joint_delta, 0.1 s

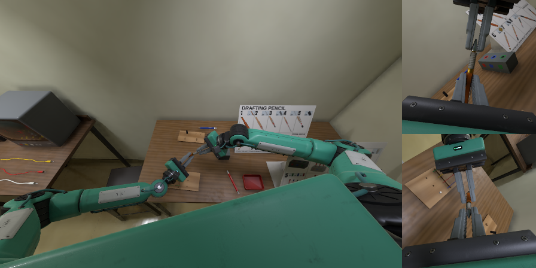R joints 36 54 -61 126 -117 46 107, 458 -98 186, 24 69 -69, 63 43 65, 10. L joints 46 35 -102 112 -63 -39 -110, 467 -46 142, 63 -77 -9, -62 -44 -65, 12. Torso joints 741. Camera 128 -19 745, 60 -15 -78, -24 -97 0

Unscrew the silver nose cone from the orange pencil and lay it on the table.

R545512448501501477256490 L501499501501504498498488
